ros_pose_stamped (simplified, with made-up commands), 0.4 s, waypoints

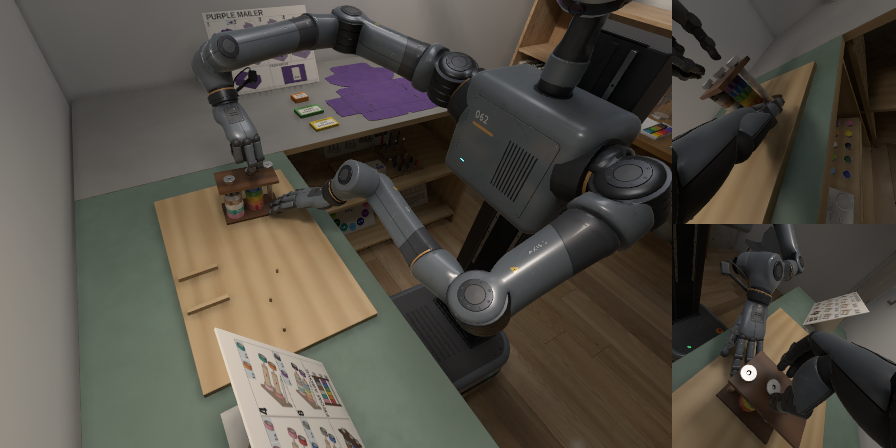R 565 -314 163, 1 -1 -100, -13 99 -1, 34, tips 17 21 123, 26 72 125, 6 72 125, -13 40 66. L 447 -220 5, 4 -4 -100, -69 72 -6, 28, tips 58 -103 74, 33 -143 96, 6 -153 101, -22 -144 97. Base. Camera 707 388 660, -34 -62 -71, -90 44 5
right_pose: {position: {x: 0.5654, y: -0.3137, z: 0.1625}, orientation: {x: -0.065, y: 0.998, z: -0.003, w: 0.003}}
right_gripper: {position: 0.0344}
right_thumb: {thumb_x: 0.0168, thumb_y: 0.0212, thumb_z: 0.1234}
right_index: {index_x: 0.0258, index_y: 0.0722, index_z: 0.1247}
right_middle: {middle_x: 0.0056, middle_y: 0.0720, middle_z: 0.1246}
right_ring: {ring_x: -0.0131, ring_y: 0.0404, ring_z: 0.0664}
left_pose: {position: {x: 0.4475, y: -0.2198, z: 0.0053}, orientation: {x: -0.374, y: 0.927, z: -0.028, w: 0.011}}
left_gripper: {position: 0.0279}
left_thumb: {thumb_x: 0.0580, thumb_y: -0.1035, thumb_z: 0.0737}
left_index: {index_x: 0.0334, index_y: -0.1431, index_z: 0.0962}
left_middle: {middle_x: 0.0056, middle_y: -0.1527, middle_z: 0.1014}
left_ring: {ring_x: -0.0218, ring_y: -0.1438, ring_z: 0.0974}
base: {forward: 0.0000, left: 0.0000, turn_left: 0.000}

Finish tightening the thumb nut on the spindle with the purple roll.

right_pose: {position: {x: 0.5668, y: -0.3155, z: 0.1494}, orientation: {x: -0.065, y: 0.998, z: -0.003, w: 0.003}}
right_gripper: {position: 0.0245}
right_thumb: {thumb_x: 0.0178, thumb_y: 0.0303, thumb_z: 0.1224}
right_index: {index_x: 0.0258, index_y: 0.0668, index_z: 0.1237}
right_middle: {middle_x: 0.0056, middle_y: 0.0677, middle_z: 0.1236}
right_ring: {ring_x: -0.0131, ring_y: 0.0404, ring_z: 0.0654}
left_pose: {position: {x: 0.4457, y: -0.2163, z: -0.0060}, orientation: {x: -0.375, y: 0.927, z: 0.000, w: -0.003}}
left_gripper: {position: 0.0130}
left_thumb: {thumb_x: 0.0586, thumb_y: -0.1031, thumb_z: 0.0739}
left_index: {index_x: 0.0332, index_y: -0.1437, index_z: 0.0957}
left_middle: {middle_x: 0.0036, middle_y: -0.1317, middle_z: 0.1194}
left_ring: {ring_x: -0.0220, ring_y: -0.1436, ring_z: 0.0974}
